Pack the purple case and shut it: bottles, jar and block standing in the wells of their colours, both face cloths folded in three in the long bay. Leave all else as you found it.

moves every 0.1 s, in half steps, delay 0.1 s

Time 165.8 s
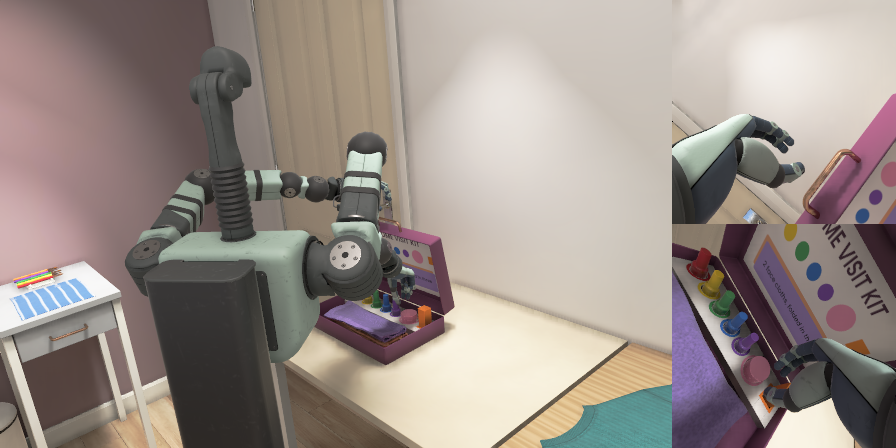C518 R528673599503600500559498581024t512521604i520558605m506558605r492534555e515559553 L522614631558578524428563471024t513479604i520442605m505442606r491466556e407580596

R559488411499478503500
R576484432499478503500
R593478452499476503500
R602472470499474503500
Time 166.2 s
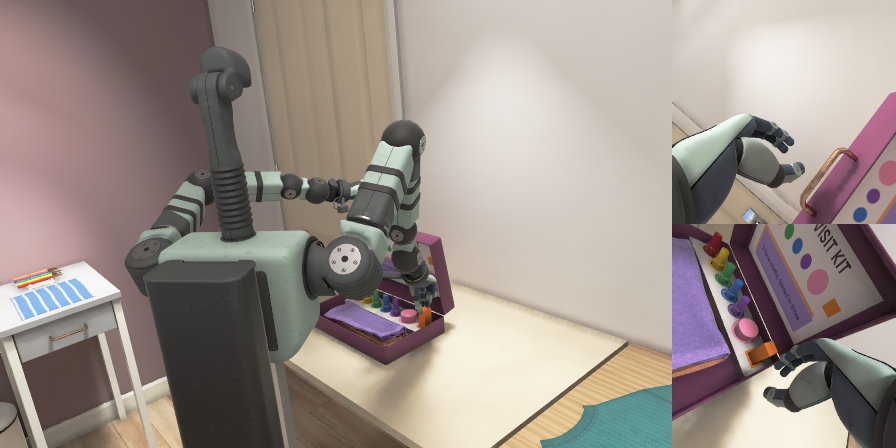C518 R540671583501600500547499588024t512521604i520558605m506558605r492534555e532556540 L522614631558577524428563471024t513479604i520442605m505442606r491466556e407580596

R602468485501476502500
R589468493500478500500
R565474499499484498500
R536484501499490498500
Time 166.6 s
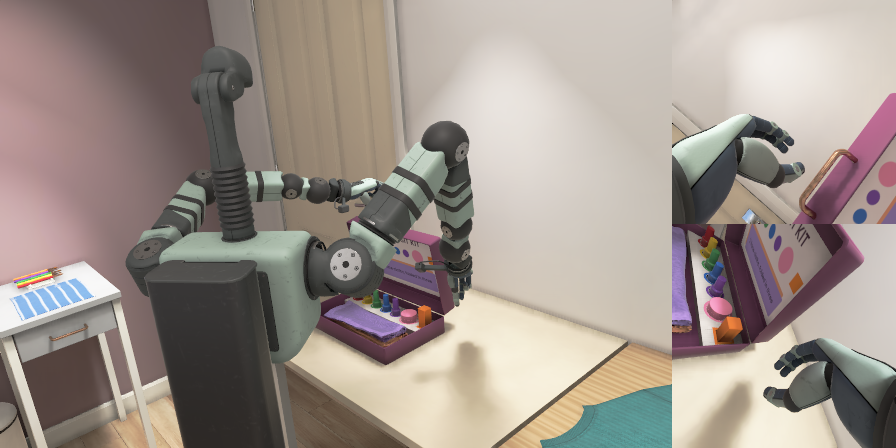C518 R563664579500600500530500595024t512521604i520558605m506558605r492534555e547556520 L523614631558578524428563471024t513479604i520442605m505442606r491466556e407580596

R515492499
hold
L497498497
hold
hold
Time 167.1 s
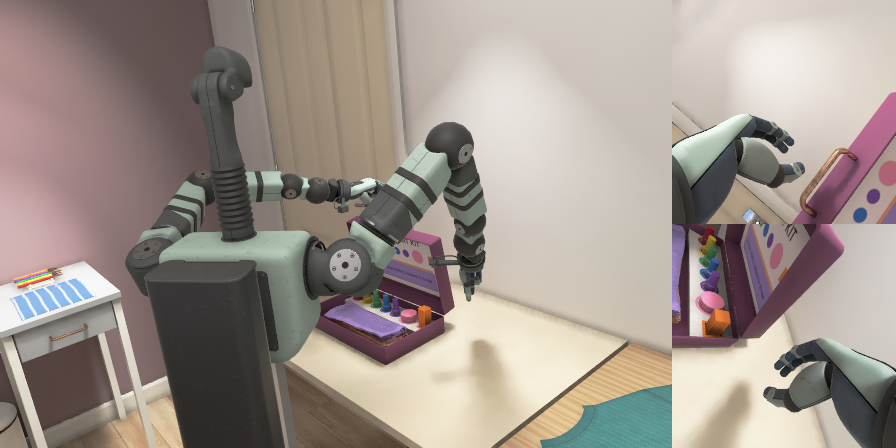C518 R567663579500600500527500596024t512521604i520558605m506558605r492534555e547556519 L522614631558578524428563471024t513479604i520442605m505442606r491466556e407580596

hold
R496500499 L496498499
hold
R496498499 L496498499
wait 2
L497520497t500499500i500501500m500501500
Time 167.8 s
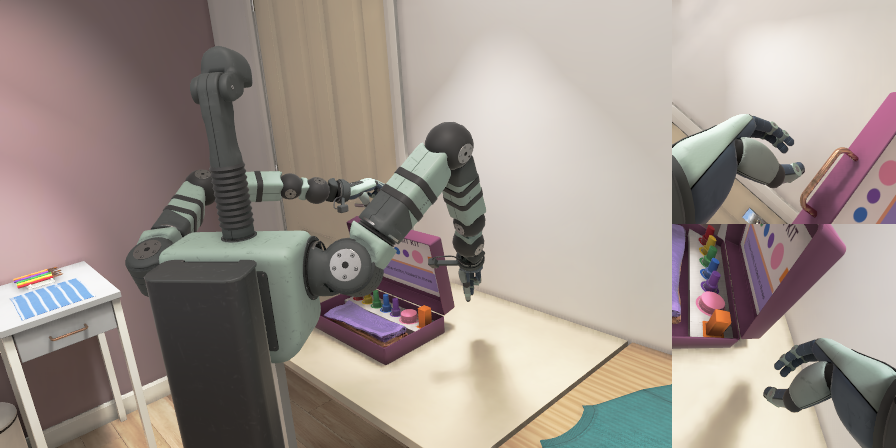C518 R566663579500600500527500596024t512521604i520558605m506558605r492534555e547556519 L522614631558578524428563471024t513479604i520442605m505442606r491466556e407580596

L498542494498498501500
L503554497
L508552499499500498500t500499500i500502500m500502500
L514542504t500496500i500505500m500505500
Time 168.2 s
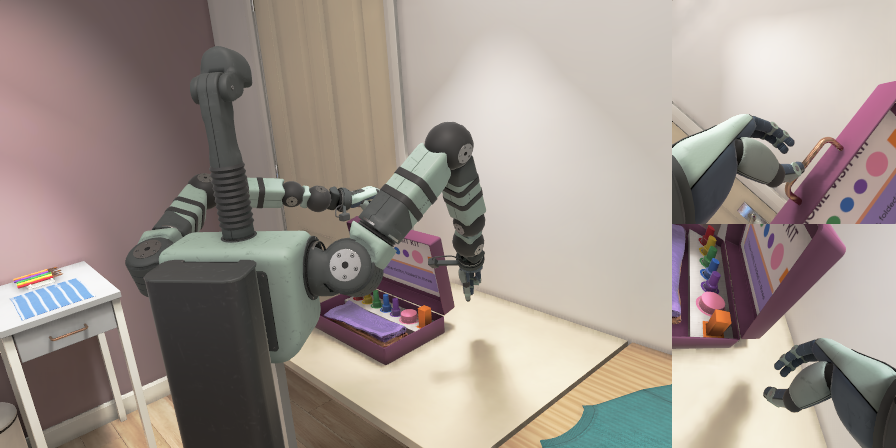C518 R566663579500600500527500596024t512521604i520558605m506558605r492534555e547556519 L523622631558578524428563470022t513478604i520443605m505443606r491466556e408584597

L514532504t500496500i500506500m500506500
L498518494501500502500t500496500i500506500m500506500
L480508484499500503500t500496501i500506500m500506500e485504505
L466508475499500503500t500498501i500506500m500506500e470498506
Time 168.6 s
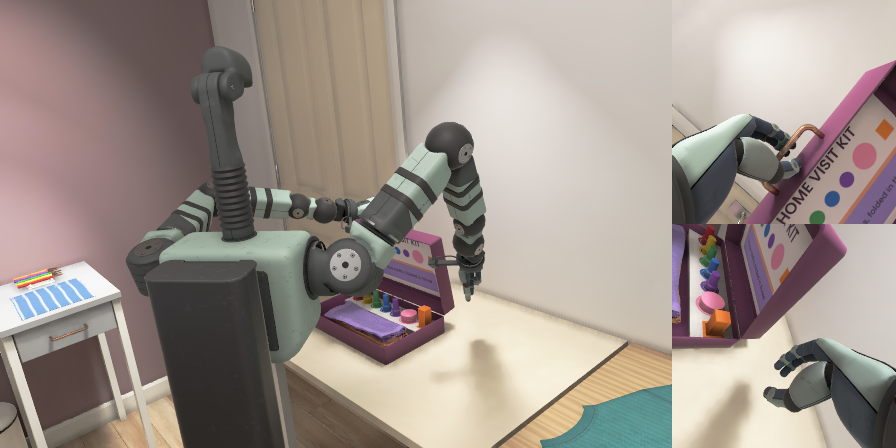C518 R567663580500600500527500596024t512521604i520558605m506558605r492534555e547556519 L525629631558578524428563470010t513472604i520449606m505449606r491466556e411588597

L458510468497500505500t500497500i500501499m500506499e466492505
L446518459496500508500t500495500m500505499e460490505
L437524451496500508500e449490505
L428534444496500508500t500497500m500502500e444494504
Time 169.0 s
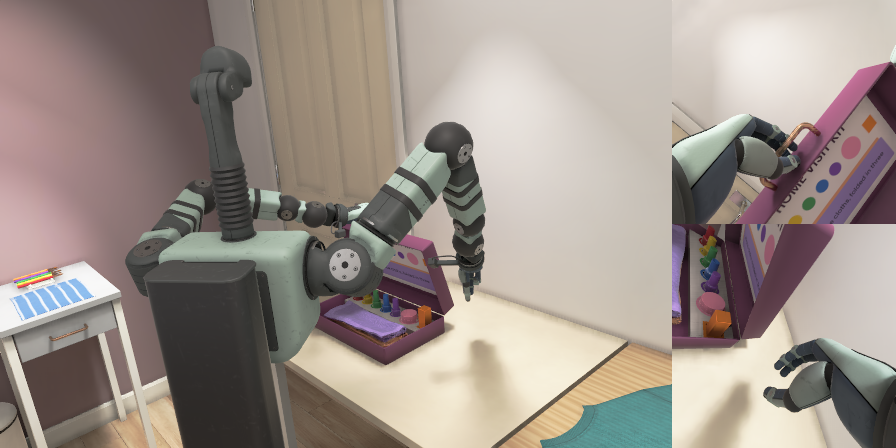C518 R566663579500600500527500596024t512521604i520558605m506558605r492534555e547556519 L517631625555580523426560469001t513467604i520452605m505456605r491466556e403587598

L426544443497500509500t500499499i500501500e448500503
L428552444497500509500t501493497i499504499m499504498r500500498e454508503
L433560446495500510500t501488495i499507498m499506497e459516503
L437568451495500510500t501488495i499506498m499506497r500500497e463524504
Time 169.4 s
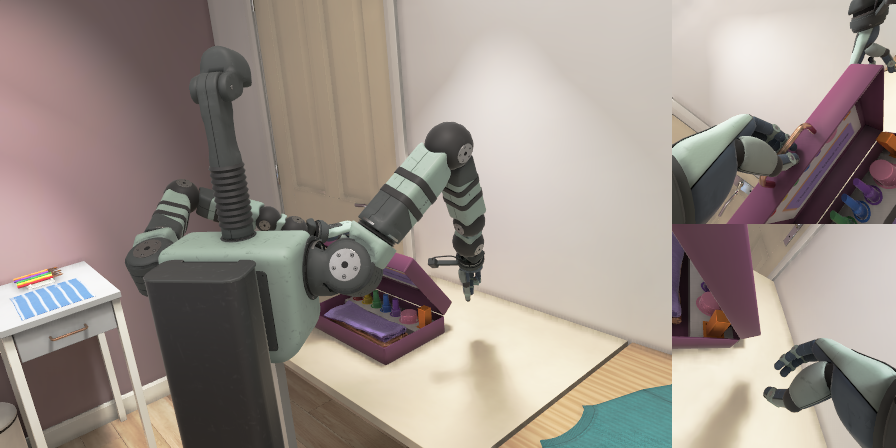C518 R566663579500600500527500596024t512521604i520558605m506558605r492534555e548556519 L500642611549585521422553467000t513464603i520454604m505458605r491466555e389587599

L443574456495500510500e474532504
L446580459495500510500r500500498e479540505
L452580463497500509500r500500498e485544505
L460580469498500507500r500500498e485556505
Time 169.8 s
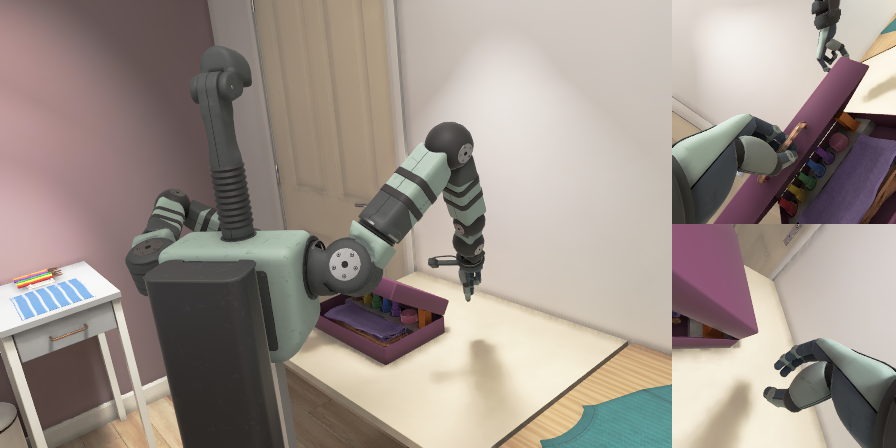C518 R566663580500600500527500596024t512521604i520558605m506558605r492534555e548556519 L488659602543589518419546465000t514461603i520455604m504460604r491466552e384595600

L469574477499500504500r500500498
L477564482r500499498
L483554487t500499500i499500500m501500500r500499498
L487544492t499501501i500499501m501499501
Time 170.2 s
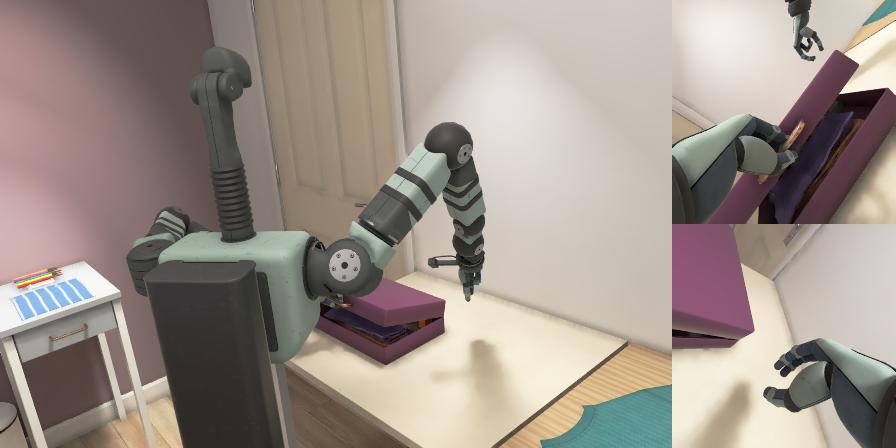C518 R566663580500600500527500596024t512521604i520558605m506558605r492534555e547556519 L482674598540590517417544465000t514461603i520455604m504460604r491465549e382607600

L492536494m501499500
L494532496r500500501
L494524496t499498499i500501499m500501499r500500502
L495512497
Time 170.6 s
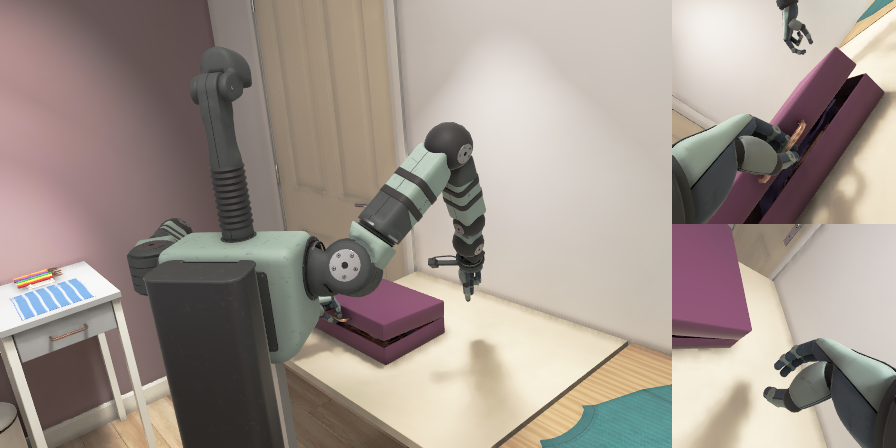C518 R566663579500600500527500596024t512521604i520558605m506558605r492534555e547556519 L481682597541590517417544465000t514464604i520453605m505459604r491465549e383611600

Lt499494498i499503499m499503499
Lt500491497i499504499m499505498r500500499
Lt500490496i499505499r500499498
Lt501486494i499507498m500506497
L494498496t502477488i498511495m499510494
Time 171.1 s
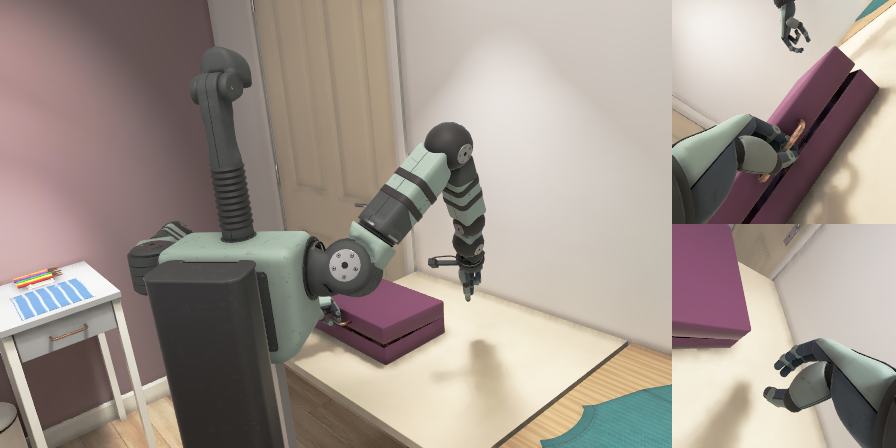C518 R566663579500600500527500596024t512521604i520558605m506558605r492534555e547556519 L480684596541590517417544465000t514462603i520455605m505461604r491464549e383613600

L491498492t502475486i497512494m499511493
Lt501484491i498508496m499504496r500501501
L494498494t499503499i499500499m501490502r500501504
Lt498516502i501494501m500486504r500501505
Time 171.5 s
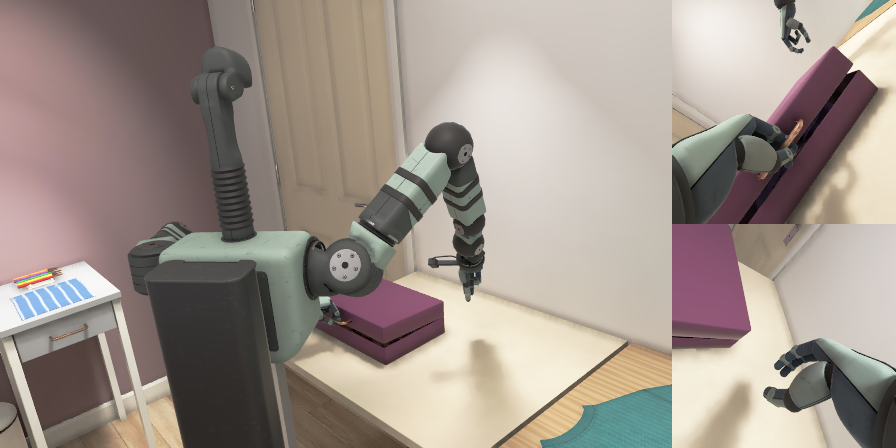C518 R567663580500600500527500596024t512521604i520558605m506558605r492534555e547556519 L480684596541590517417544465000t514457602i520454605m504466601r491464548e382613600

L496498495t498517503i501493501m500485505r500501505
Li500494501m500486504r500501504
Li500498500m500493502
hold
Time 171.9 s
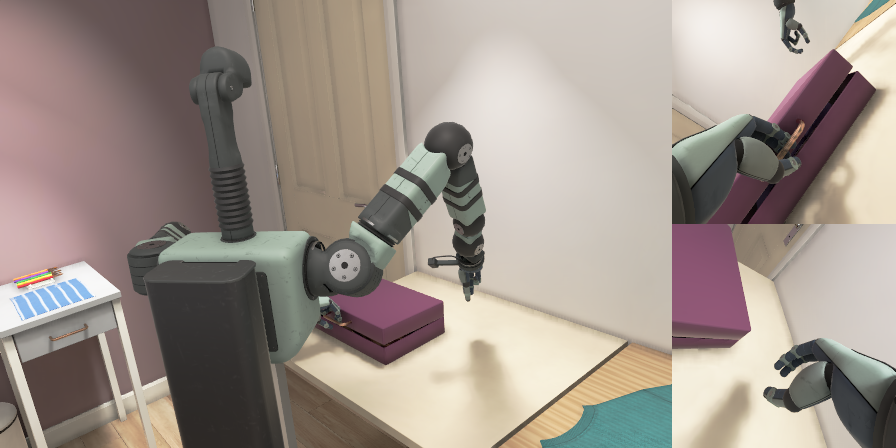C518 R566663579500600500527500596024t512521604i520558605m506558605r492534555e547556519 L479683595541590517417544465014t512473604i520446606m505449605r491466555e382613600

L497496499m501498500
L492482496t500499500i500501499
L485466494498500501500t500499500
L483456493497500505500
